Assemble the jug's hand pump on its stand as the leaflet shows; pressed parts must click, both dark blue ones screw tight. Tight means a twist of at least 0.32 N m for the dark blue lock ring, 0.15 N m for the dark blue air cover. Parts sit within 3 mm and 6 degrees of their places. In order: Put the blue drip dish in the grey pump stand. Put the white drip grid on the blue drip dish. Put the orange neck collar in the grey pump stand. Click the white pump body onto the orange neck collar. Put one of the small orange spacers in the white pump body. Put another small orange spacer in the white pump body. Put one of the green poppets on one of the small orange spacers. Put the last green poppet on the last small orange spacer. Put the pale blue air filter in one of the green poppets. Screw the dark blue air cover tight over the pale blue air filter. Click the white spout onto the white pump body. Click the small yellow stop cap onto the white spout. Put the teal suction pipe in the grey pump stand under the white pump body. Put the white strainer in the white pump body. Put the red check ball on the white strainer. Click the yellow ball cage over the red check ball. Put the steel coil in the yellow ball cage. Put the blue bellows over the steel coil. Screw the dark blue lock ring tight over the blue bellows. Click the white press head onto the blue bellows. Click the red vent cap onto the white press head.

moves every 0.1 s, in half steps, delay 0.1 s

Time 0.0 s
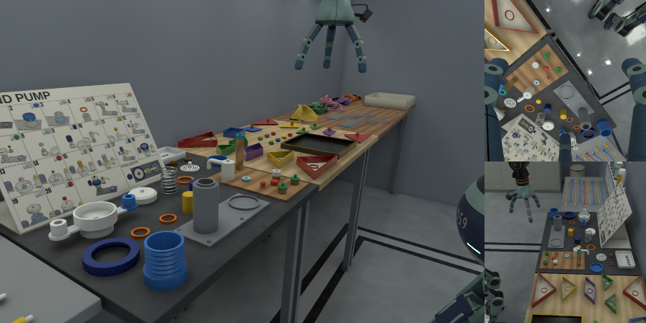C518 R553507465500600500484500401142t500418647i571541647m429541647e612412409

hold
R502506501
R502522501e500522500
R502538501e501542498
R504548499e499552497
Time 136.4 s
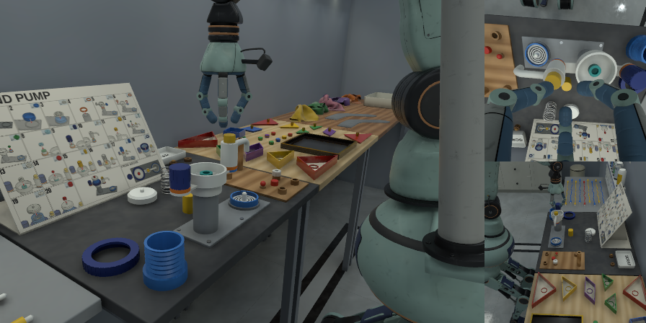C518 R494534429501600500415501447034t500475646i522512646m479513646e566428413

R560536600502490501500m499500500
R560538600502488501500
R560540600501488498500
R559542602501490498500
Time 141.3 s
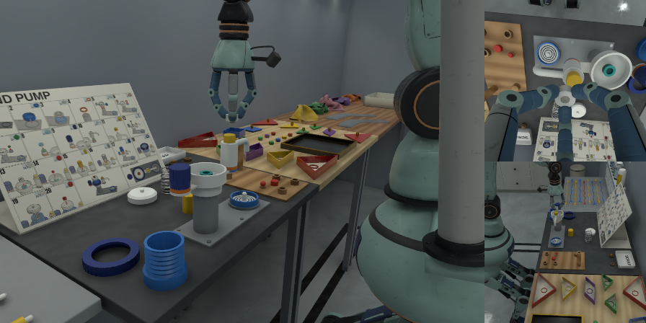C518 R495532431501600501415501448019t500483645i515509646m484509646e570427413

R446530409497508501500
R460566434497508501500
R478588465
R490580484497502501500
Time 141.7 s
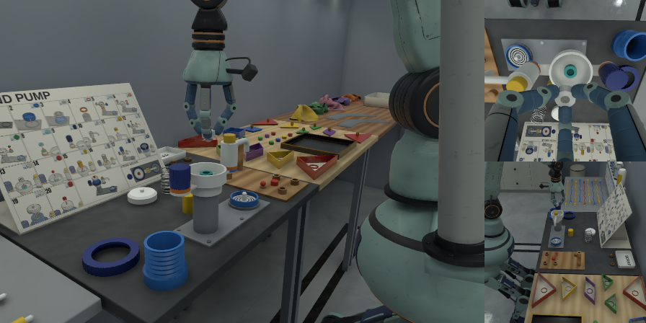C518 R485540414500600501412501453019t500483645i515509646m484509646e560430413

R497554495
R501528498
hold
hold
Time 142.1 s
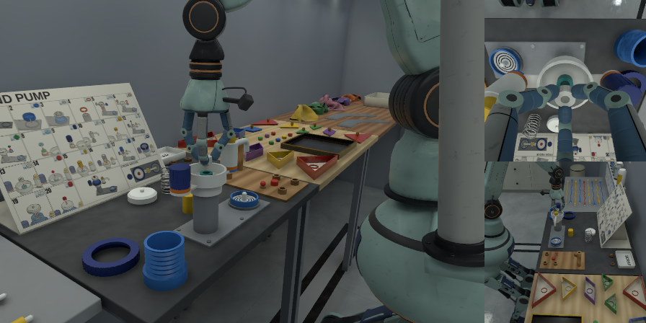C518 R484550413500600500411500454019t500483645i515509646m484509646e552432413

hold
R502510501504500501500
R503518499507500504500
R503518499507500504500
R503514499
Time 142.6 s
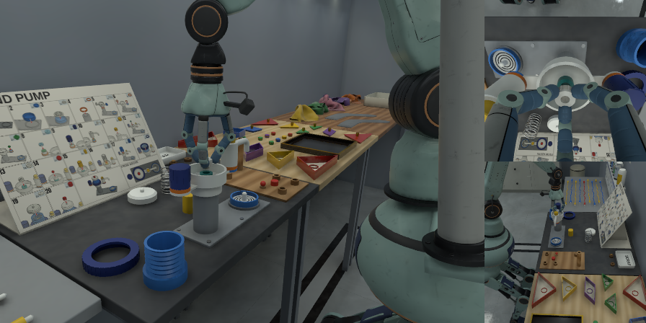C518 R485552413498600503411500454019t500483645i515509646m484509646e551433413

R498512499
R498512499
R500508500
R500502500
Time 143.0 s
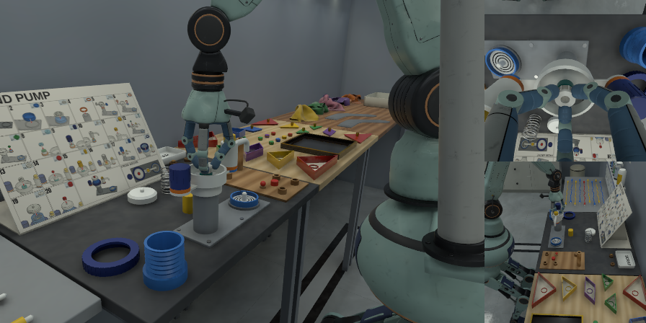C518 R485555413498600504411500454019t500483645i515509646m484509646e550433413

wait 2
Rt500507497i490496495m510495495
Rt500501500i499500500m501500500
Rt500498500i502501500m498501500
Rt500496500i503502500m497502500
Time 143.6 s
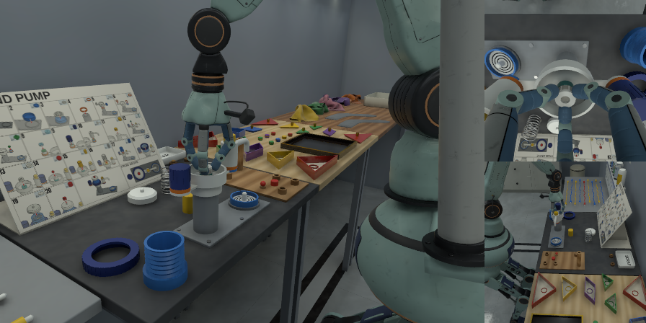C518 R485556413498600504411500454022t500482646i516510646m482510646e550433413

Ri503501500
Ri502501500
Rt500498500i503501500m499501500
Rt500497500i502501500m499501500
R500490500t500497501i502501501
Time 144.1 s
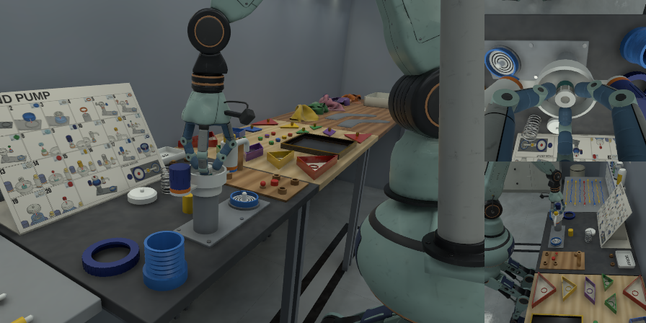C518 R485556413498600504411500454029t500478646i520511646m480512646e550433413

R500472500
R503450505500502500500m499501501
R505428510500504500500
R517424531498508499500m499500500
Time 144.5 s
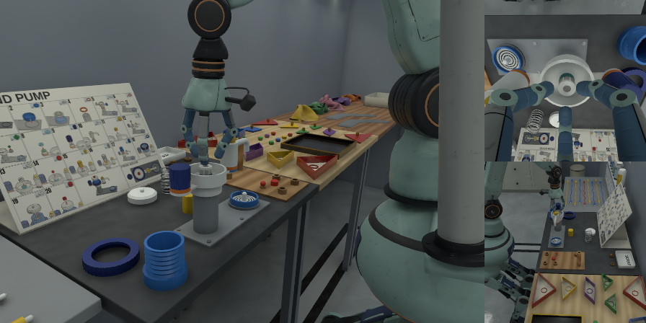C518 R485547414498600504411500455033t500475647i521512647m479512647e554432413

R535434560498516499500
R546456585498524499500
R555486600498526499500
R557512603499524497500
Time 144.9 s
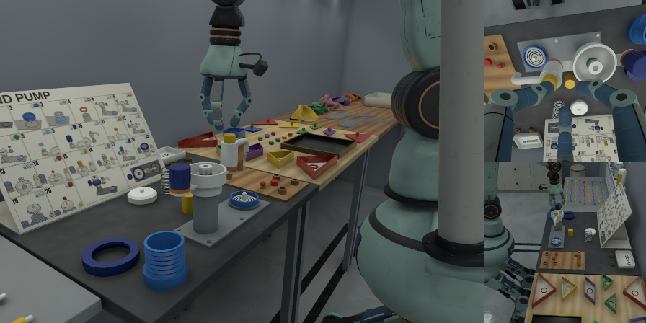C518 R493535428498600502405499467033t500475647i521512647m478512646e567428413

R557522603501524498500
R559526603501526498500
R561528602500526500500
R557540601500526500500
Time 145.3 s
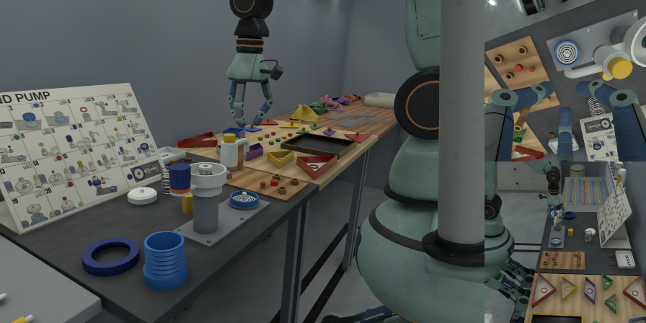C518 R506539451499600501401499486033t500475647i521512647m478512646e569427414

R552558593501526498500
R542582577499526497500
R532602555501526498500
R520610534501522498500
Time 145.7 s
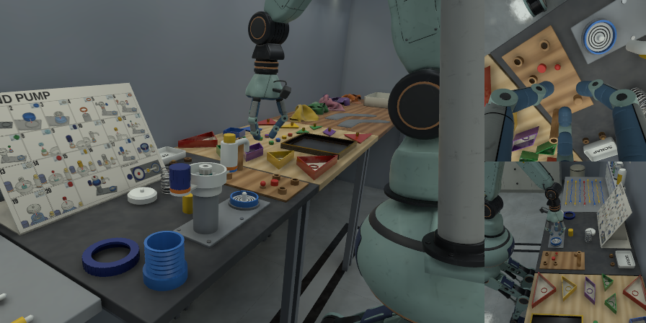C518 R516554469499600500400499505033t500475647i521512647m478512646e562430422

R508610513501518498500
R503596503501514498500
R500568500
R500540500
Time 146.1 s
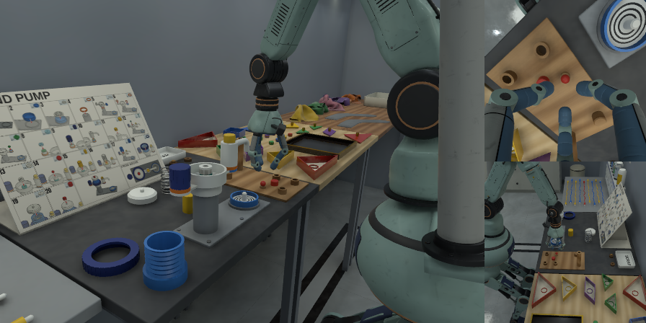C518 R518576472501600499402501518033t500475647i521512647m478512646e550439436

R501516498
hold
hold
hold
R500514500
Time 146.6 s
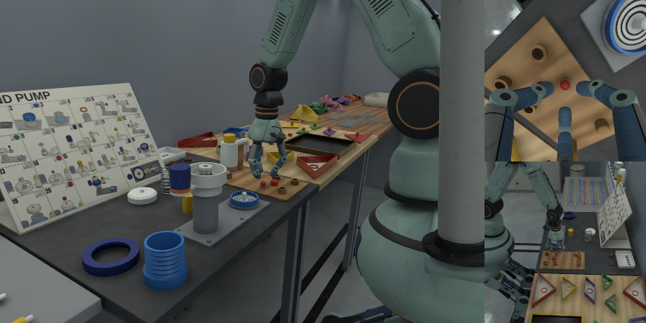C518 R518579472500600500402500518033t500475647i521512647m478512646e547442439

R500528500
R500532500
R501530498
R501518498
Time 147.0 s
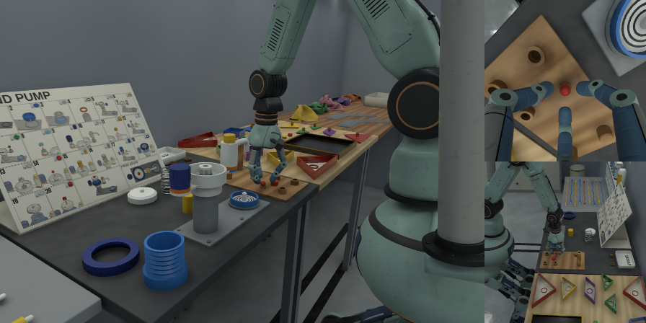C518 R518584472500600500402500518033t500475647i521512647m478512646e545444441

hold
R500500500
hold
Rt500505500i495497500m504498500
hold
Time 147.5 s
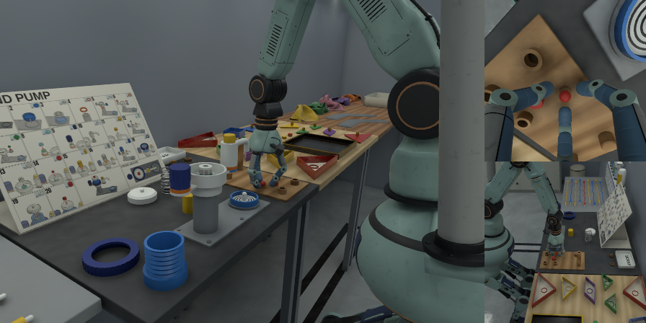C518 R518586472500600500402500518033t500475647i521512647m478512646e543446443

Rt500505500i495497500m504498500
Rt500505500i495497500m504498500
Rt500505500i495497500m504498500
Rt500505500i495497500m504498500
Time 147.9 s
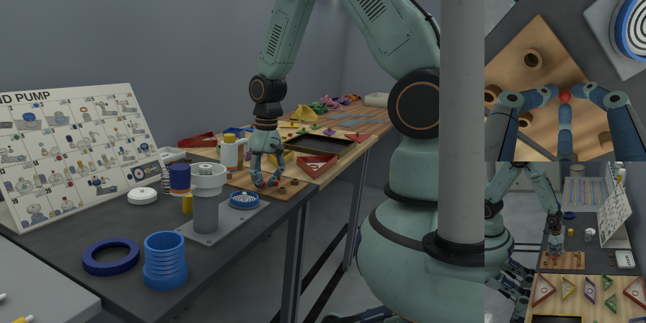C518 R518586472500600500402500518020t500482647i515508647m483510646e543446443

Rt500505500i495497499m504498500
Rt500503500i499499499m504498500
Rt500500499m504498500
Rt500503498i496498498m502499499
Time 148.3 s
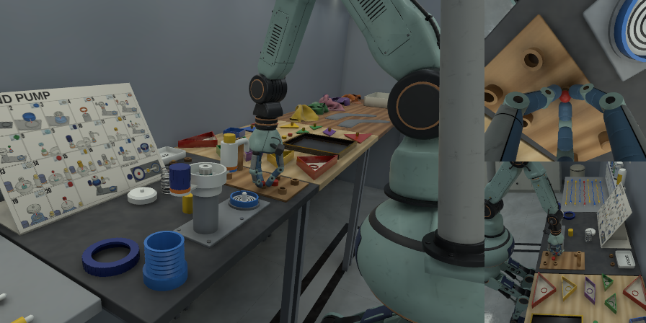C518 R518586472500600500402500518013t500486647i512507647m487508647e543446443

Rt500507497i491495496m505497497
hold
Rt500506498i493496497
hold
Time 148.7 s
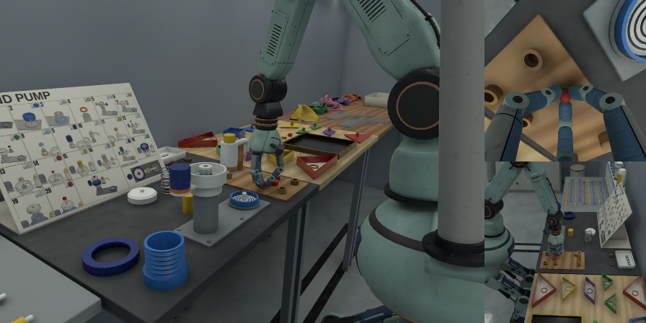C518 R518586472500600500402500518011t500487647i511507647m487508647e543446443

R499498502
R500488500
R500476500
R500456500t500505498i493495497m506496497
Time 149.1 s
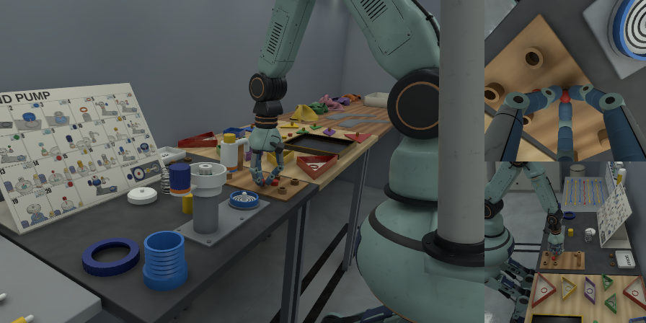C518 R518584472500600500402500517011t500487647i511507647m487508647e544445442

R500434500500498500500
R500410500500490500500
R500394500500484500500
R496388494500482500500t500506497i493494495m507496496
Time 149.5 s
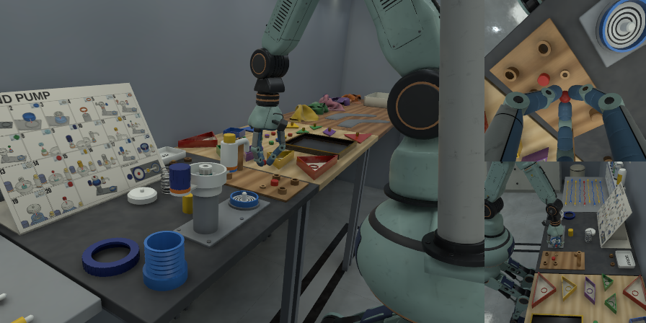C518 R518568472500600500401500512011t500487647i511507647m487507647e552437434

R490388484500482500500t500507497i492494495m508496496
R480396464498480499500
R466412443498480499500m508496496
R453436424501480498500
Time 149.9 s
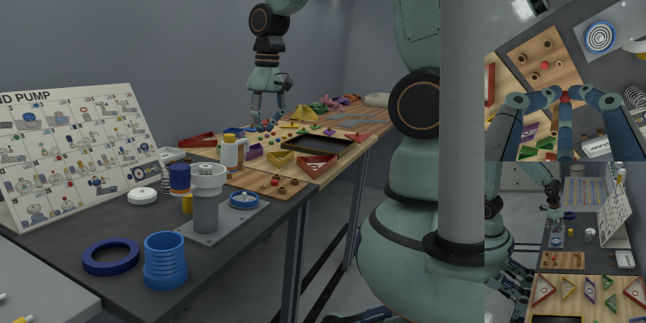C518 R515544466500600500400500498011t500487647i511506647m487507646e564429420

R446460409500480500500
R443480403498480499500
R443488399498480499500
R441492398497480501500
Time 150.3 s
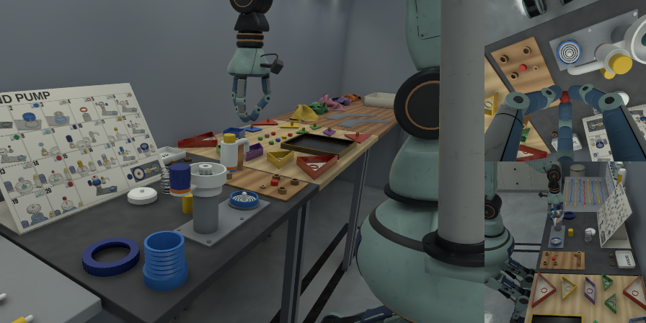C518 R503536446500600501401501483011t500487647i511506647m487507646e570427414

R441494398497480501500
R439504398497480501500
R443516403497480501500
R452540417497484501500
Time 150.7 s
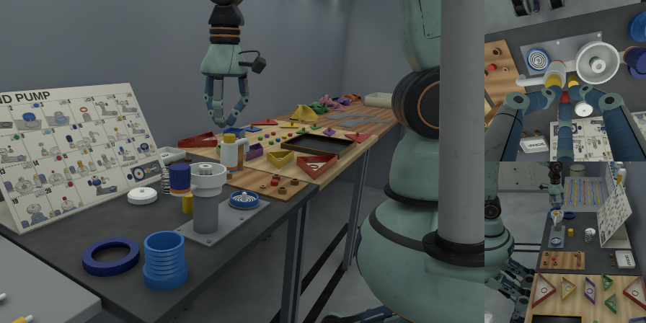C518 R491535424500600501405500468011t500487647i511506647m487507646e566428413

R464562438498490499500
R480562466498494499500
R493548489
R501526498t500506497i493494496m507496496
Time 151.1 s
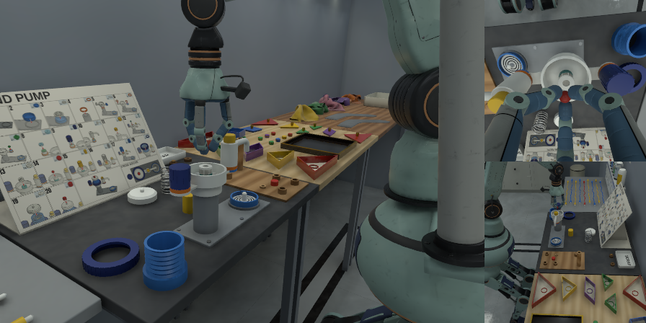C518 R484547413501600501408501462011t500487647i511506647m487507646e555431413

Rt500505498i494495497m506497497
hold
Rm505497497
R500502500
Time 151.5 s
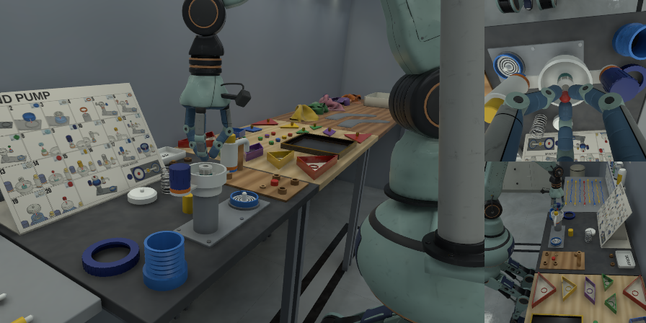C518 R484549413500600500408500462011t500487647i511506647m488507646e553432413

R500508500
R500516500
R500516500
R501512498
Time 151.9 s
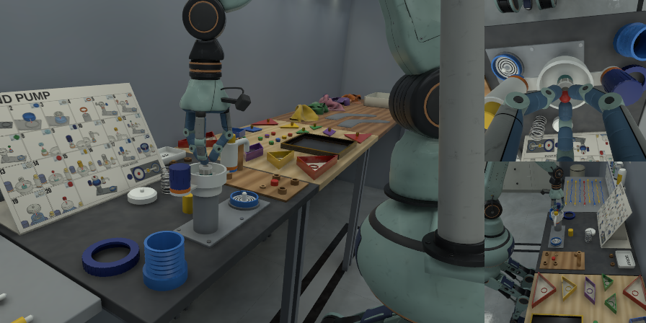C518 R484551413500600500408500462011t500486647i511506647m487507646e552433413

hold
R500502500
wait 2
Rt500504498i495496497m504497498
Rt500501499i498499499m501499499
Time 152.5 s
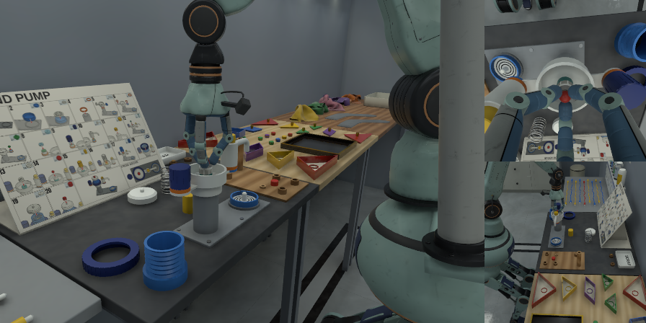C518 R484552413500600500408500462011t500486647i511506647m487507646e551433413

Rt500499500i501501500m499501500
Rt500497500i503502500m497502500
Rt500495500i505502500m496503500
Rt500484499i515508499m486508500
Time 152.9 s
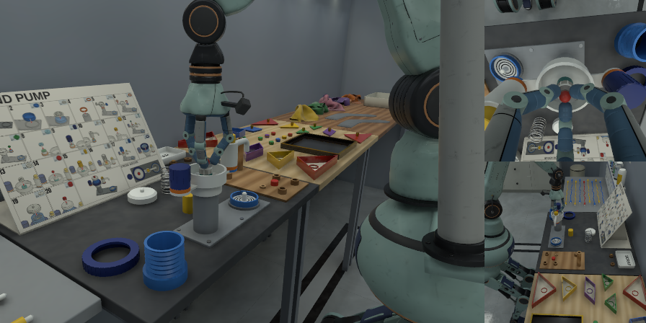C518 R484552413500600500408500462016t500484647i513508647m485509646e551433413

Rt500486499i512507499m490506500
Rt500491500
Rt500498500
hold
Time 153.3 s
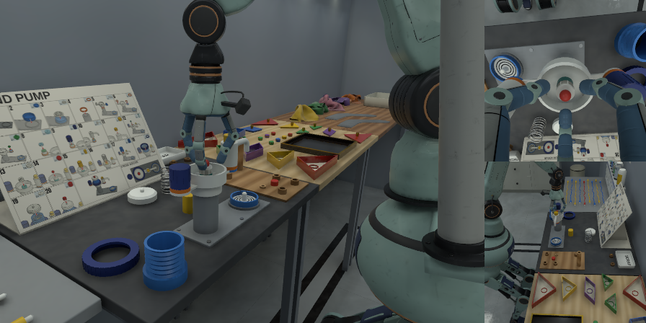C518 R484552413500600500408500462043t500470647i526515646m475515646e551433413

R500496500
R500480500m499500500
R496464507500498500500
R483454532500482500500
R469458561500464500500
